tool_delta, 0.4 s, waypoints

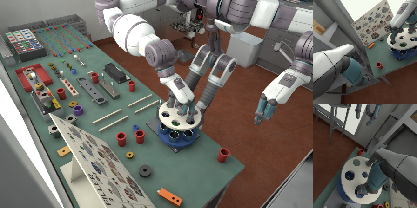R 113 577 594, 0 100 1, 63 0 -78, 51, tips 22 10 153, 21 106 155, 9 56 78. L 377 485 496, 0 100 0, 73 0 69, 27, tips 21 -25 153, 22 -90 155, 9 -54 93. Base. Camera 710, 2 67 75, 100 -3 0

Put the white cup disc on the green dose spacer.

R500500510499500500485t501523498i502477498m500500500 L501500499500500500501t500501500i500500500m500500500 B500500500
